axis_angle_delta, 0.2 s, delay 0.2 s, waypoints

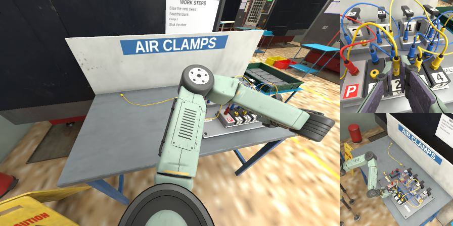R 635 -440 107, 87 -2 -50, -3 -100 0, 12. Base. Head -4 44. Camera 238 -6 491, 72 -5 -69, -7 -100 0

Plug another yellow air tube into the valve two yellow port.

position: 0.3 0.0 -1.7; rotation: 0.05 1.00 -0.05 1.1; gripper: 0.0
base: 0.0 0.0 0.0
